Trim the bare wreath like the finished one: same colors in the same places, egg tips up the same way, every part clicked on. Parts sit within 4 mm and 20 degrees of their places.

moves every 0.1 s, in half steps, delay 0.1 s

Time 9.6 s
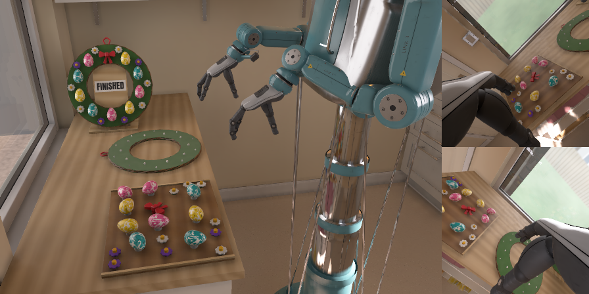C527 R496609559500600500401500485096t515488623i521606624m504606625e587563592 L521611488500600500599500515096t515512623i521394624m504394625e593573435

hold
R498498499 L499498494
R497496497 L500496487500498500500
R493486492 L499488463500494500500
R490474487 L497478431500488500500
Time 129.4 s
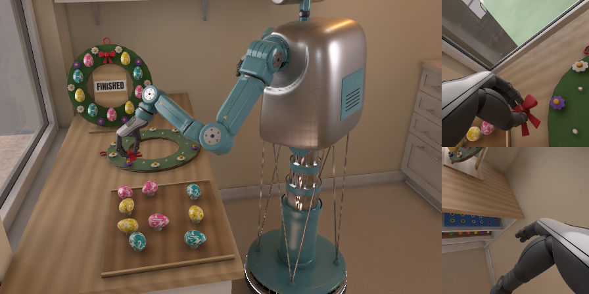C527 R531632698500600500423500564096t515488623i521606624m504606625e596639682 L412659561501600499591500542015t516469624i524439625m507439625e489632528

L438502633502526501500
L441502630502526501500
L444504622502524501500
L453516599502520501500
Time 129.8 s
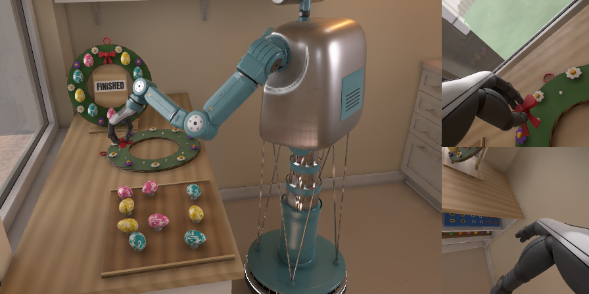C527 R531632698500600500423500564096t515488623i521606624m504606625e596639682 L399659587500600499597500526015t516469624i524439625m507439625e478627548

L468530572503514500500
L484538539503508500500
L495536516
L500524503
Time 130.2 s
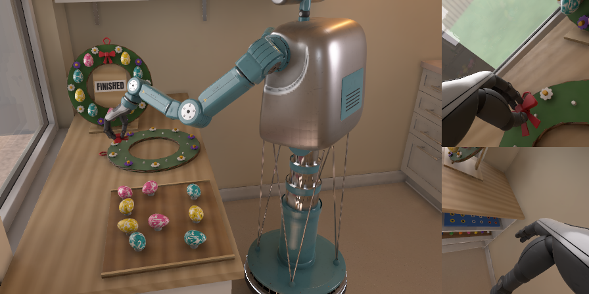C527 R531632698500600500423500564096t515488623i521606624m504606625e596639682 L395664597501600499598499519015t516469624i524439625m507439625e476625557

hold
hold
hold
L499510502500504500500
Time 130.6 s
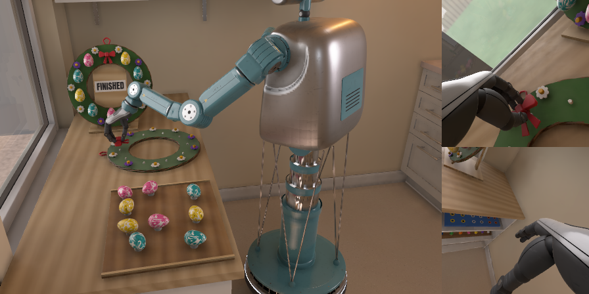C527 R531632698500600500423500564096t515488623i521606624m504606625e596639682 L395666597500600500598500519015t516469624i524439625m507439625e477625557

L499520502500506500500
L499526502500506500500
L498524499
L500518500
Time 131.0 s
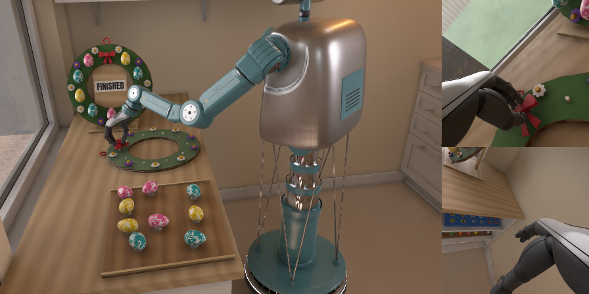C527 R531632698500600500423500564096t515488623i521606624m504606625e596639682 L394671597500600500599500515015t516469624i524439625m507439625e477626557

L500514500
L500514500
L500516500
L500516500
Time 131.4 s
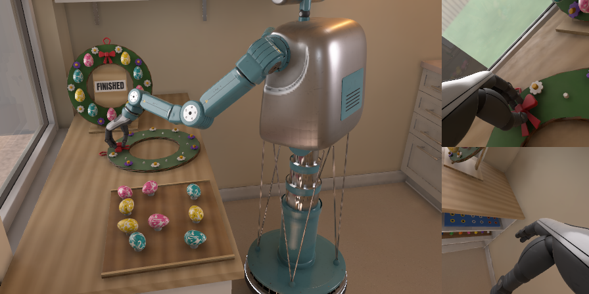C527 R531632698500600500423500564096t515488623i521606624m504606625e596639682 L394673597500600500599500515015t515469624i524439625m507439625e478626557

L500520500
hold
Lt503485495
L500510500
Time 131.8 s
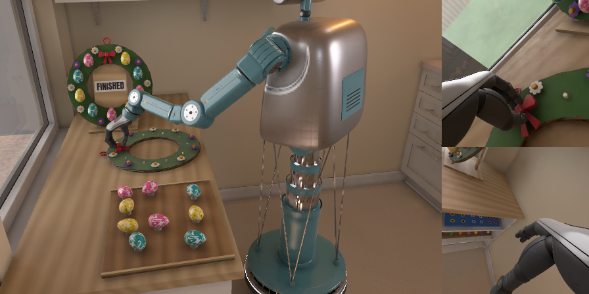C527 R531632698500600500423500564096t515488623i521606624m504606625e596639682 L394673597500600500599500516015t515469624i524440625m507439625e478626557

L501504498
L500498500
L500494500
hold
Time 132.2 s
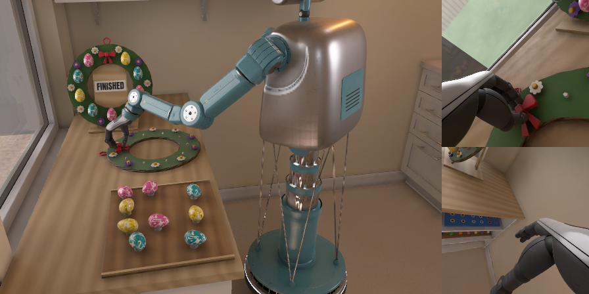C527 R531632698500600500423500564096t515488623i521606624m504606625e596639682 L394673597501600500599499515015t516469624i524439625m507439625e478626557

L500494500
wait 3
L500494500
L500492500
hold
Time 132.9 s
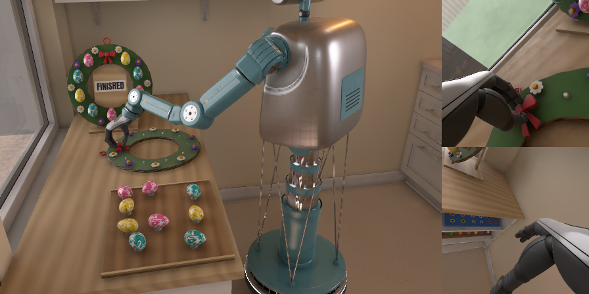C527 R531632698500600500423500564096t515488623i521606624m504606625e596639682 L394673597500600500599500515015t516469624i524439625m507439625e478626557

hold
hold
L500502500t501492498i499504499m499503499
L500506500t500499500i500500501m500501500
Lt500501500i500499500m500499500
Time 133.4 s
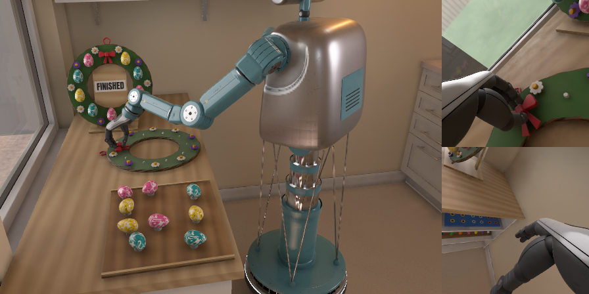C527 R531632698500600500423500564096t515488623i521606624m504606625e596639682 L394673597500600500599500515017t516471624i524438626m507439625e478626557

Lt500501500i500498500m500498500
L502488501t500502499i500498499m500497499
L504470495500502500500t500502500i500497500m500497500
L513452474500506500500t500508500i500491500m500491500e500502456
